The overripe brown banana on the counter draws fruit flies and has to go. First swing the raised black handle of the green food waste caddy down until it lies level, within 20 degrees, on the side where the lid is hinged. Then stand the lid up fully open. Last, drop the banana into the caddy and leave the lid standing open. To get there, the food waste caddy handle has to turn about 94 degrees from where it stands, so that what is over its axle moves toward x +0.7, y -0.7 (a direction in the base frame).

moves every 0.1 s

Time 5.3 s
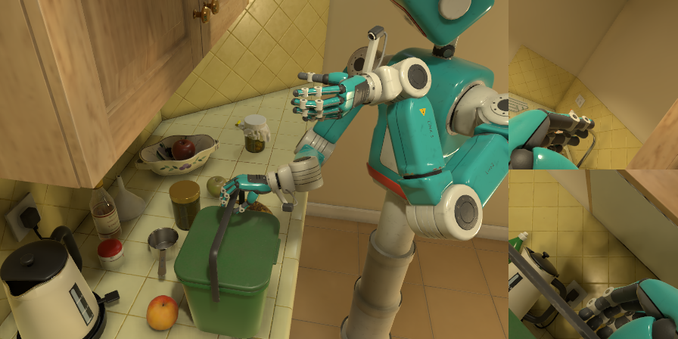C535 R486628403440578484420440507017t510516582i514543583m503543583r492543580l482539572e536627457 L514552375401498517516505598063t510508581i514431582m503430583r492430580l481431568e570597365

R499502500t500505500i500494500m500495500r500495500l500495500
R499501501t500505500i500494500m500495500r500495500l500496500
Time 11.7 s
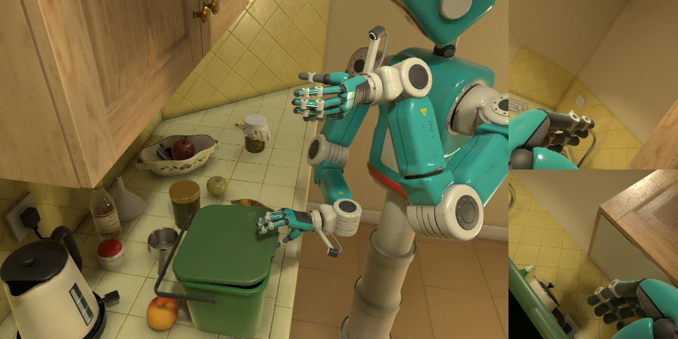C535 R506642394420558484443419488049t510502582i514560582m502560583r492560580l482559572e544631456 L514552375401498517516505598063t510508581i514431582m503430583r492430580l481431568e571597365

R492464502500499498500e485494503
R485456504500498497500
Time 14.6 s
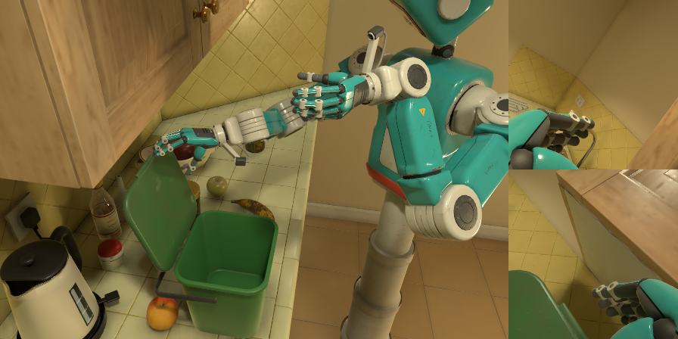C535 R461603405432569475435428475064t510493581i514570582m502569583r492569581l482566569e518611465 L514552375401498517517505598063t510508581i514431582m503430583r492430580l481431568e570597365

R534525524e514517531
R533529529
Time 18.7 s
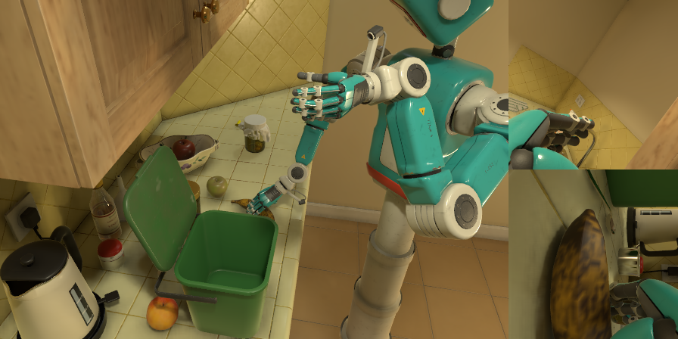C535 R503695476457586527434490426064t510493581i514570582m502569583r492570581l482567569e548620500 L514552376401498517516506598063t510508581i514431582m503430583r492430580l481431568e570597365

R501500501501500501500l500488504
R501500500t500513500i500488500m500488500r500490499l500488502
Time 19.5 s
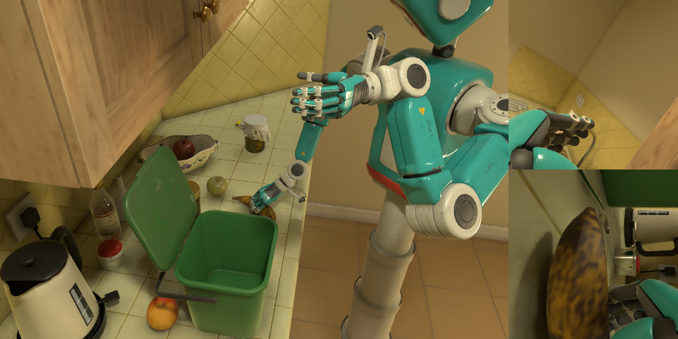C535 R503691476456586528434490426033t511507583i514549583m503550583r492549581l482547572e548619502 L514552376401498517516506598063t510508581i514431582m503430583r492430580l481431568e570597365

R500466495t505547474i499475489m501486494
R500466493t507549466i499472486m500483493r500494499l500498500
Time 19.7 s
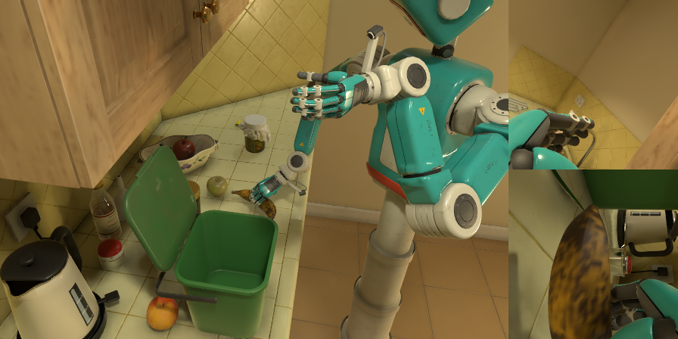C535 R502684475457586528434490426026t511512582i516547582m503549582r492549581l482546572e546614506 L514552376401498517517506598063t510508581i514431582m503430583r492430580l481431568e570597365

R500471493i498472487m500483494r501489497l500497500
R501483495i497473487m500482494r501490497l500496500
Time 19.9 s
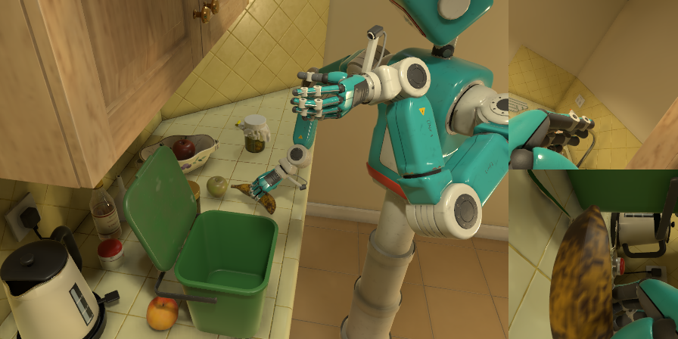C535 R502679474457586528434490426024t511513581i515546582m502548582r491548581l482545572e543609508 L514552376401498517516506598063t510508581i514431582m503430583r492430580l481431568e570597365

R502493498t507543469m501484494
Rt506542471i499475488
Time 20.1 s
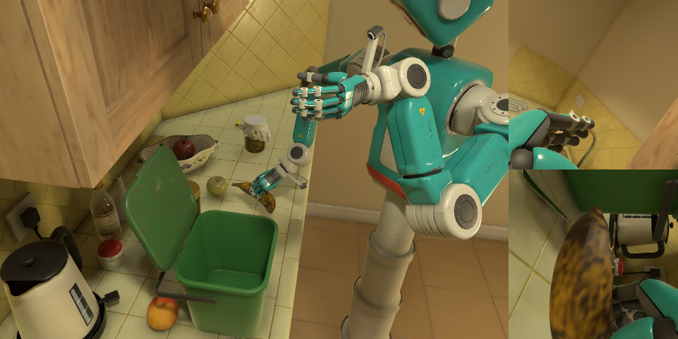C535 R502678473457586528434490426023t513514581i514545582m503546582r491546580l482542572e543608509 L514552376401498517516505598063t510508581i514431582m503430583r492430580l481431568e570597365

R501499500t505541472i499476489r501493498
R501498499t504540475i499477490m500486495
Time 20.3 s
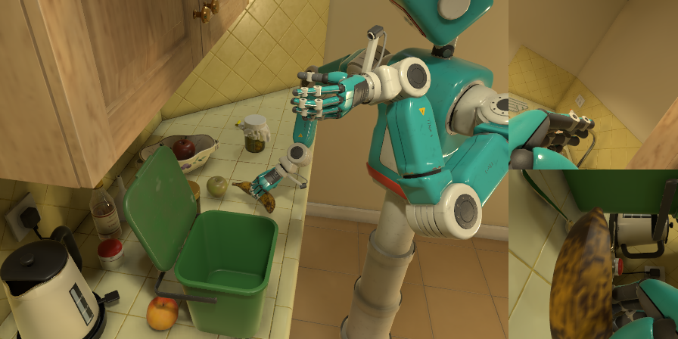C535 R502678473456586528434490426022t513514581i514545582m503546582r492546580l482542572e543608509 L514552376401498517516506598063t510508581i514431582m503430583r492430580l481431568e570597365

R500487496t503538477i499478491m500487495r501494498l500499500
R498475492t502535482i499479493m501487496l500498500
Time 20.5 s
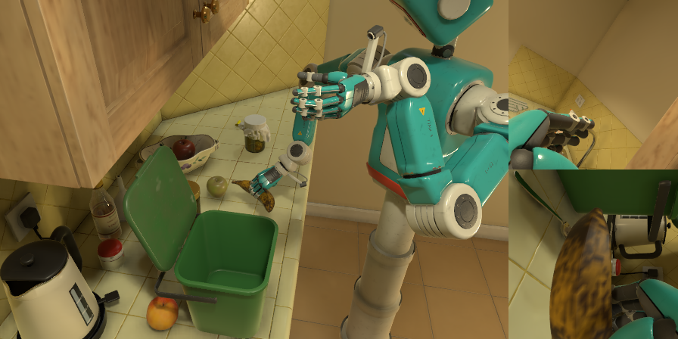C535 R502674472456586528434490426023t513514581i514546582m502546583r491546580l482541572e542607509 L514552376401498517516506598063t510508581i514431582m503430583r492430580l481431568e570597365

R495466485499500500500t500529488i499483495m501489497r501496499l500497500
R494461478499501501500t499522494i499486497m501491498r500497499
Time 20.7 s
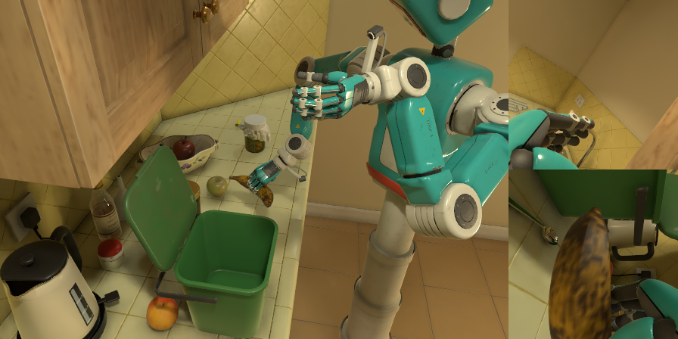C535 R501669470457586527434490426023t513513582i515546583m503547583r492547580l482540572e539602510 L514552376401498517516506598063t510508581i514431582m503430583r492430580l481431568e570597365

R494459470t498518496i499488498m500492498r500498499
R494459464t498515497i500490498m500493498
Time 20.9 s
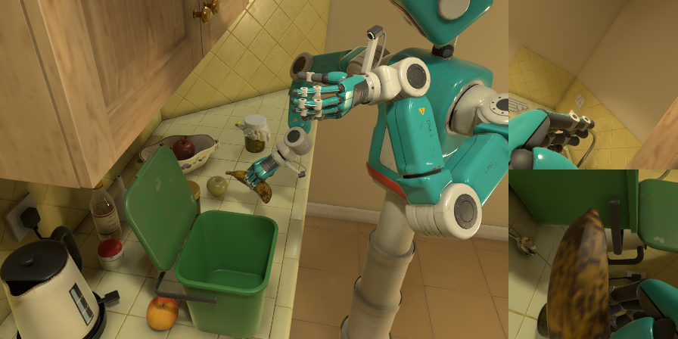C535 R499658461456586527433489427026t512510582i514546583m503546583r491547580l482539572e536600509 L514552376401498517516506598063t510508581i514431582m503430583r492430580l481431568e570597365

R494461460499500501500t498514497i500491498r500499500l500499500e490510488
R494465457t499513498i499493498m500494498e491521481
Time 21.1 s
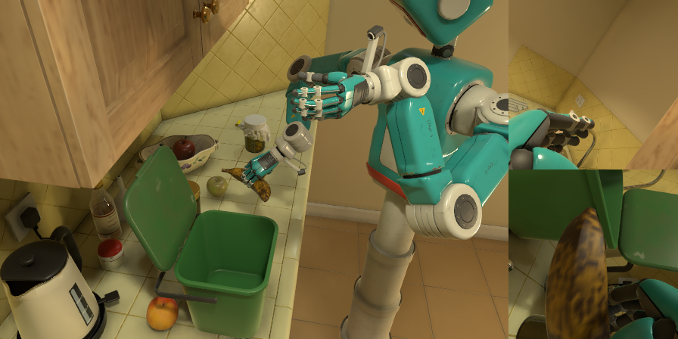C535 R497652455456586527433489427027t511509582i514546583m503546583r491547580l482539572e534601507 L514552376401498517516506598063t510508581i514431582m503430583r492430580l481431568e570597365

R494469454499500501500t499512499i499494499m500495499e491531472
R494473452t500518497i499491498m500493498e489535462
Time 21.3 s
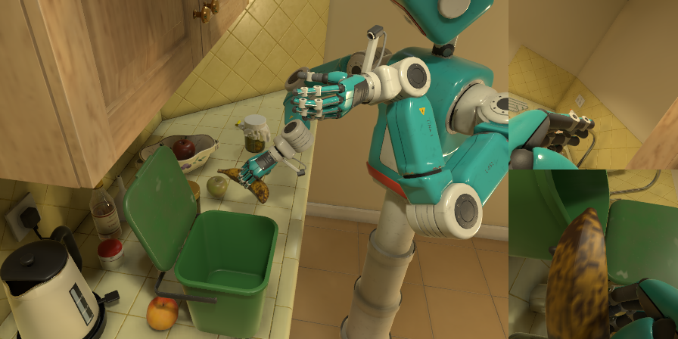C535 R495644443456586526433488427028t511508583i514546583m502546584r491547580l482538572e532607502 L514552376401498517516506598063t510508581i514431582m503430583r492430580l481431568e571597365

R494478450499500501500t501526494i500487497m500491498r501497499e487533453
R494483448t502535488i500482494m501488496r501496499
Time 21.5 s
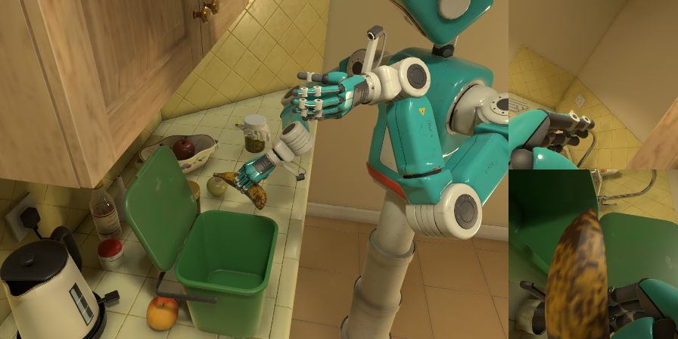C535 R494640432455586526433487427027t511509583i514545583m502546584r492547580l482538572e530615492 L514552376401498517516505598063t510508581i514431582m503430583r492430580l481431568e571597365

R495491446499500501500t502534488
R495501447t501527492i499486496m500491497r500497499
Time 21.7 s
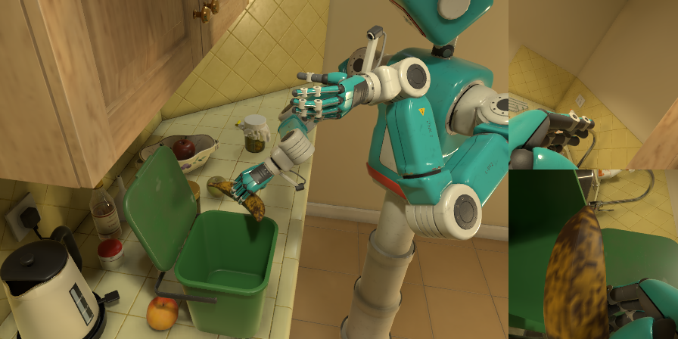C535 R493639423455586526433487427025t511510583i516544583m503546584r492546580l482538572e528619480 L514552376401498517516505598063t510508581i514431582m503430583r492430580l481431568e570597365

R497517453499500501500t500521495i498490497m499492498r500498500
R498531463t500517497i498491498m499493498r500499500
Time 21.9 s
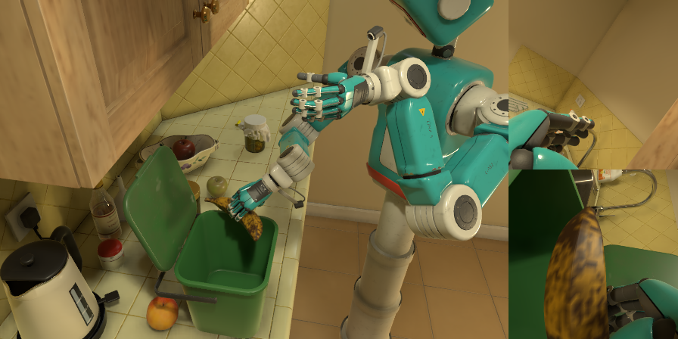C535 R491644411455585526433486427027t511510583i515545583m503546584r492546580l482538572e528622470 L514552375401498517516505598063t510508581i514431582m503430583r492430580l481431568e570597365

R500538478498500501500t499515497i498493498m500494498
R501539491t499513498
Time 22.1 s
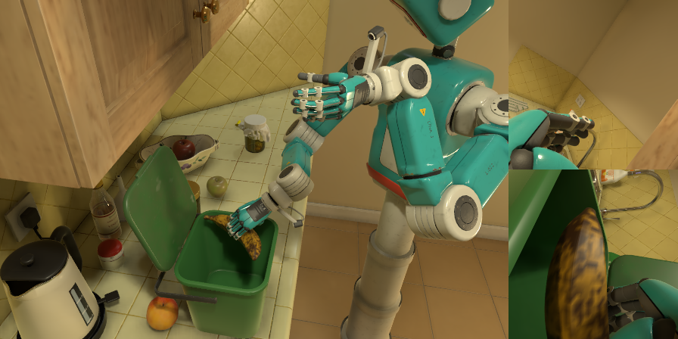C535 R491650407454585525433485427027t511509583i514546583m502546584r492547580l482538572e530624465 L514552375401498517516505598063t510508581i514431582m503430583r492430580l481431568e570597365

R501533500t499512498i499494498m500495498
R501524503t499511499i500494499
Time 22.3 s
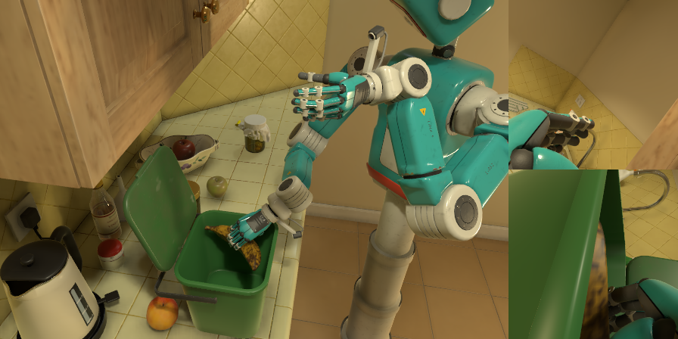C535 R491659407454585524433485428028t511508582i514546583m502546584r492546580l482538572e532625464 L514552376401498517516506598063t510508581i514431582m503430583r492430580l481431568e570597365

R502512502t500516497i500492498m500494498
R502504501t500523495i500489497m500492497r500498499
